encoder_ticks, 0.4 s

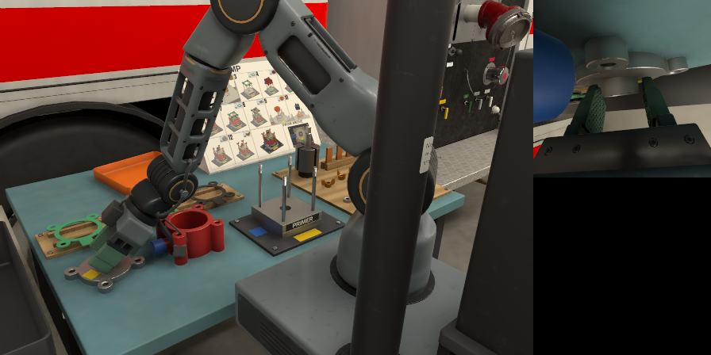R joints -30 36 122 119 32 27, 427 315 26, 24 67 -70, -94 34 0, 48. Torso joints 509. Base. Camera -285 495 466, 73 -56 -39, -61 -79 1
1703,2459,3437,3399,2407,2354,48,509,0,0,2048

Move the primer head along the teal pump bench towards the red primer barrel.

1702,2442,3441,3382,2401,2373,54,509,0,0,2048
